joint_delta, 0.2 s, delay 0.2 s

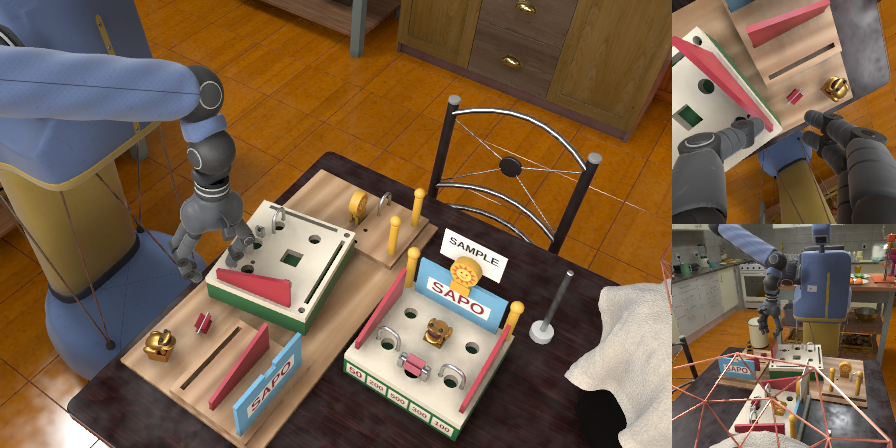R joints 134 32 -129 121 -69 25 -69, 643 -210 171, -2 -12 -99, -52 -85 12, 51, tips 0 -37 177, 15 36 178, -15 36 178. Torso joints 564. Base. Camera 1229 -756 1139, -34 58 -74, 84 54 3

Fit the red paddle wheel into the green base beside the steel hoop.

R466550497506500462638501t500500500i500500500m500500500 B500500500
